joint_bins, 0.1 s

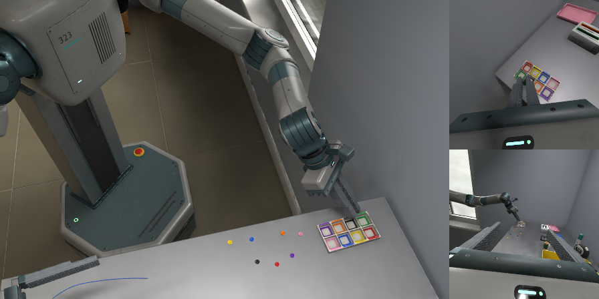R joints 10 46 31 100 -63 77 -47, 562 -452 204, 58 81 -7, 81 -59 -3, 128. L joints 71 9 -64 72 -147 82 55, 856 28 47, 62 2 -79, 3 -100 0, 10. Torso joints 641. Camera 863 -507 899, -33 50 -80, 85 53 -2

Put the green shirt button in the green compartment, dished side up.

128 128 128 128 128 128 128 255 128 128 128 128 128 128 128 15 128
